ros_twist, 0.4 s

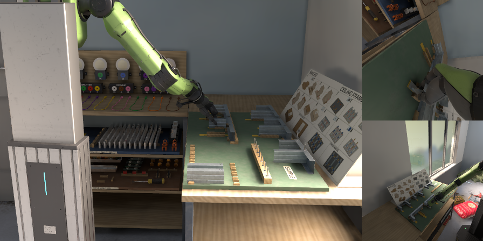R 414 -566 49, -17 -61 -77, 99 -10 -13, 0, tips 14 40 124, 23 51 126, 5 52 125, -10 43 56. Base. Camera -1393 -674 579, 95 14 -28, 15 -99 0

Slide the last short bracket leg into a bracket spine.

twist: {linear: {x: 0.005, y: -0.032, z: 0.000}, angular: {x: -0.03, y: -0.01, z: -0.02}}
gripper: {position: 0.000}
thumb: {thumb_x: 0.000, thumb_y: 0.000, thumb_z: 0.000}
index: {index_x: 0.000, index_y: 0.000, index_z: 0.000}
middle: {middle_x: 0.000, middle_y: 0.000, middle_z: 0.000}
ring: {ring_x: 0.000, ring_y: 0.000, ring_z: 0.000}
cmd_vel: {linear: {x: 0.000, y: 0.000}, angular: {z: 0.000}}
